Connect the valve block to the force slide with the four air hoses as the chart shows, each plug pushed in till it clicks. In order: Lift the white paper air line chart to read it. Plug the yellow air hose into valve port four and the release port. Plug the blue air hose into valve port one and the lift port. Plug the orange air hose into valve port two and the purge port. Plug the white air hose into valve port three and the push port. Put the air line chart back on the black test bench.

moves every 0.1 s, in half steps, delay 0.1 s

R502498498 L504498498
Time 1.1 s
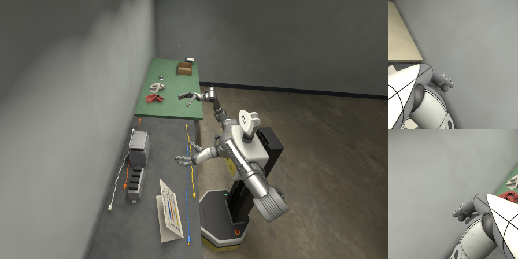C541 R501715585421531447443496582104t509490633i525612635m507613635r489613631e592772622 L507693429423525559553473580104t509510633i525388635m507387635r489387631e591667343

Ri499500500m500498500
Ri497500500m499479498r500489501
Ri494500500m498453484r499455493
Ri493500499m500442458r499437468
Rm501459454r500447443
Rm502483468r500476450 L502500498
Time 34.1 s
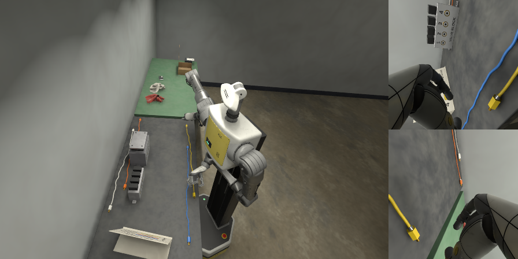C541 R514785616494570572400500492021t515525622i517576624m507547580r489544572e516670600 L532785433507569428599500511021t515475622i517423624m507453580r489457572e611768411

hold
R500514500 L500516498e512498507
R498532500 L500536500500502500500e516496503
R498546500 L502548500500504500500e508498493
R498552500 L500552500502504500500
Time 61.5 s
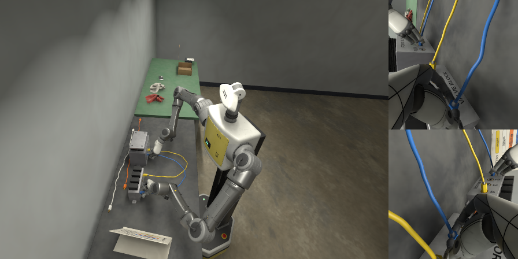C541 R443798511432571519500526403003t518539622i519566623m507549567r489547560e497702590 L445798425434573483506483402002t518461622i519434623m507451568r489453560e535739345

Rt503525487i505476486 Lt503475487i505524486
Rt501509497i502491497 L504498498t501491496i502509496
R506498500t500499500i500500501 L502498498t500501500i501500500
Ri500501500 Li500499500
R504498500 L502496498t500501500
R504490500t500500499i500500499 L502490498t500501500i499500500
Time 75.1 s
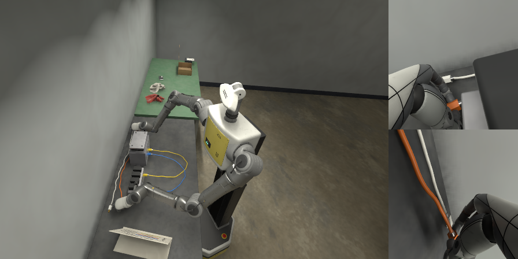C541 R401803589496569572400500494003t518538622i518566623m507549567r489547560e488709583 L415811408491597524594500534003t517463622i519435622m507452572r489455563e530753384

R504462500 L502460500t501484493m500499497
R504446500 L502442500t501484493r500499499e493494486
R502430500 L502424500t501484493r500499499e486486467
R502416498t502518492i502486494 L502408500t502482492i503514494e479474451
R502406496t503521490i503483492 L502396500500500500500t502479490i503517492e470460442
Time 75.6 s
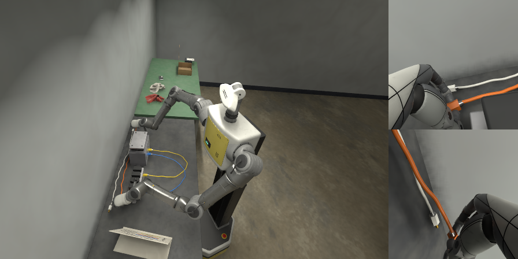C541 R401790589495569572400500494003t518538622i518566623m507549567r489547560e489695588 L415796408491597524594500534004t517463622i519435622m507451568r489454560e529750376

R502402496t503524488i504479490 L502392500t503475488i504520490e464450440
R502400496t504527485i505477487 L502390502t503472486i504523487e461446447
R502400496t504530483i505474485 L502390504t504469484i506525485e457442451
R504400496t505533480i506471482 L504390506t504467482i506528483e457438457
R504400494t505533480 L504390504t504467482e460444471
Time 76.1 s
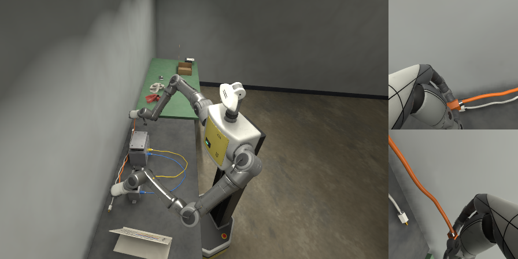C541 R401767588495569572400499494003t518538622i519566623m507549567r489547560e489676590 L415771409490597524594501534003t518462622i519435622m507451568r489453560e522740364

R508400495t505534480i506470481 L510390503t504467482e465452484
R518400497t505534480 L518390505t504467482e469460490
R536406500t505534480 L536398506500502500500t504468482e479466487
R556418504t505534479 L556410506500506498500t504468482
R578436507500500500500t505534479 L578432505500510498500t504467482
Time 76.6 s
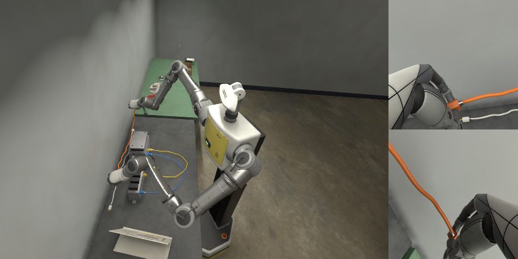C541 R406740587495569572400499494002t518539622i519566623m507549567r489547560e492640584 L420740411490597524594501533002t518462622i519435622m507451568r489453560e515728357

R596464510t505534479 L596460506500512498500t504467482
R605484513498500498500t505534479 L606484509500514498500t504467482
R607494515498498498500t505534479 L608496511500516498500t504467482
R607498517t505534479 L608500511500516498500t504467481
R607500515t505534479 L608500509500516498500t504467481e544520473
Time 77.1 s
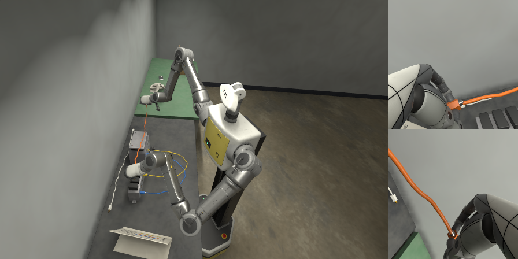C541 R432733590493569572400499491002t518539622i519566623m507549567r489547560e499618574 L446733413493597525598501522002t518462622i519435622m507451568r489453560e526735350

R607508513500500498500t505534479 L606508509500516498500t504467481
R604522511t505534479 L604524507500516498500t504467481
R590546508t505534479 L590548504500512496500t504467481
R570572506t505534479 L568572504500508496500t504468481
R544590505t505532481i506471483 L544594503500504498500t503469483i505526485e588554506
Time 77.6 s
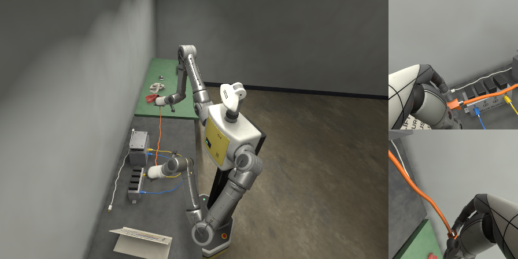C541 R457740593493570572400499491002t518539622i519566623m507549567r489547560e500622577 L472740415496597526599501510002t518462622i519435622m507451568r489453560e543744345

R520598503t504529484i505474486 L522604501t502474487i504522489m500499499r500499499e587552514
R508602501t503524487i504479490m500500499r500500499 L508606499t502479490i503517492m500499498r500499498e577540511
R504600498t503519490i503484493 L504606496t502480491i503517493r500499499e568528506
R504598500t503522489i504481492 L505606492t502476488i503520490m500501500r500500501
R504598502t503525487i504478489 L505606490t503473486i503523487
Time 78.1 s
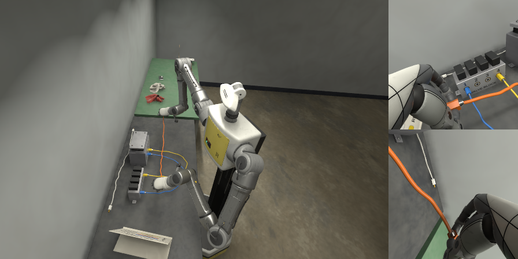C541 R461764594494570572400500491003t518539622i518566623m507549567r489547559e496646588 L476765416498597525600500509003t518462622i521435622m507450566r489453558e560753347

R504598504t504528485i503475486m500500501r500500501 L505606492t503470484i502526484
R504598504t505531483i501472483 L505606492t504468481i505529481m500500501
R502592504t505534479i504469480 L503598492t504468482i506529482r500501500e535514512
R502580502t505534479i506470481 L502586494t504468482e525510512
R502566500t505534479 L502572494t504468482
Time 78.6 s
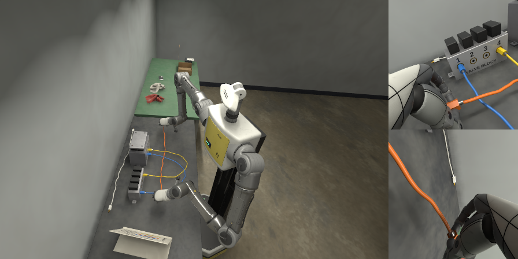C541 R461794595494569572400500492002t518539622i519566623m507549567r489547560e496678593 L476796414498597526600500509002t518461621i519435622m507451567r489453560e574759351

R504552498t505534479 L502558496t504468482
R504540498t505534479 L502544498t504468482
R502528500t505534479 L502530500t504468482
R502514500t505530483i505473485 L502518498t503472486i505525486
R502502498t504525487i504478489m500500498r499501498 Lt503477489i504520490m500499498r500499499
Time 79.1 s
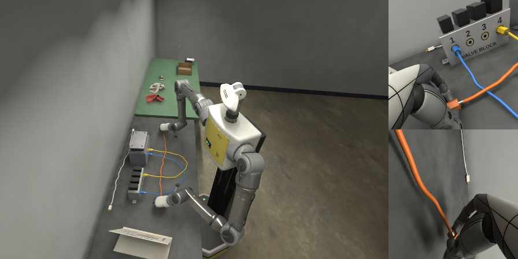C541 R461806596494569572400500492002t518539622i519566623m507549567r489547560e497689593 L476809414497597526600500509002t518461621i519435622m507451567r489454560e577761354

Rt503520490i502483493m500501498 L502500498t502482492i503515494r500499498
R502498498t503517492i502486495m500500499r500500499 Lt501485493i502512495m500500499r500499499
Rm500500501 Lt501485494i502513495
Lt501485493m500501501r500500501
Ri503485494r500500501 Lt501485493m500500501
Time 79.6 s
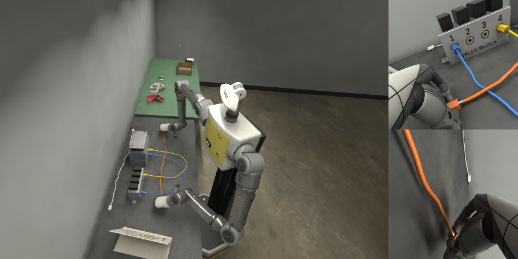C541 R461806596494570572400500491003t518539622i518567624m507549566r489547559e497689593 L476810413497597526600501509003t518462622i518434623m507451566r489453559e578761354

Lt501485494
L502500498t501485494m500500501
L502502498t501490496i502509496
Lt500498499i500502499
Lt500501500i500499500m500500499
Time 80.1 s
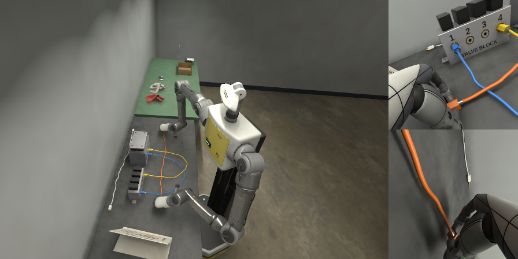C541 R461806596494570572400500491003t518539622i519567624m507549567r489547559e497689593 L476810413497597526600500509004t518462621i519434623m507451567r489453559e578761354

hold
Lt500501500
Li500499500
Lt499503500i499496500
Lt499509500i499492500m500501505r500502504
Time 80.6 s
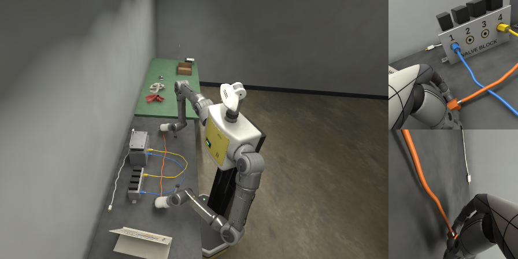C541 R461806596494570572400500491003t518539622i519567624m507549567r489547559e497689593 L476810413497597526600501509007t517464622i518432624m507451566r489453559e578761354

Lt498511500i499492500m500500507r500502505
Lt499508500m499499508r500501506
Lm499500507r500501506
Lm500501505r500501506
L502494500m500502504r500502505
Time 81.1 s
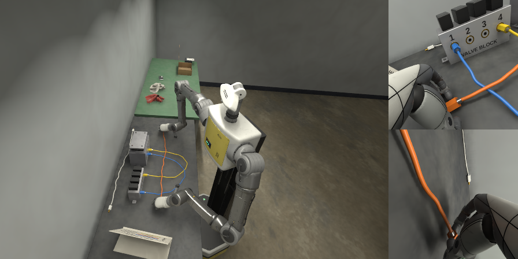C541 R461806596494570572400500491003t518539622i519567624m507549567r489547559e497689593 L476810413497597526600500509022t516475622i517423624m506452576r489455567e578761354

L502480500498500500500m500501503
L502472500494500500500
L502476502482500499500
L502482504472500498500
L502484506466500498500e457504519
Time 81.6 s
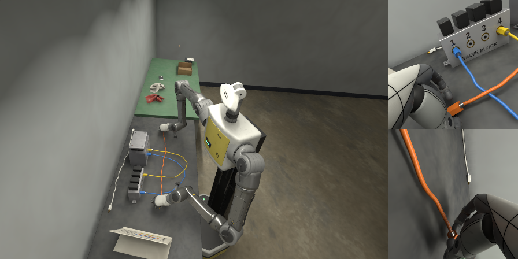C541 R461806595494570572400500491003t518539622i519567624m507549567r489547559e497689593 L476806413498598520600501509021t516475622i517423624m507453580r489457571e575761355

L501484508462500496500
L502484506460500495500
L502486506460500495500
L504490506462500496500
L502490506462502498500
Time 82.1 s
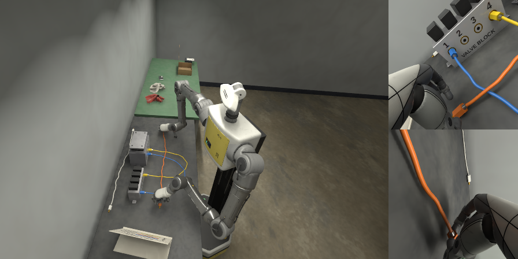C541 R461806596494570572400500491003t518539622i519567624m507549567r489547559e497689593 L476802414501599486600500509021t516475622i517423624m507453580r489457571e564762361

L502492506460500497500
L502492506460500495500e450496535
L502494506462500496500
L502494506462500498500
L502496504462500498500
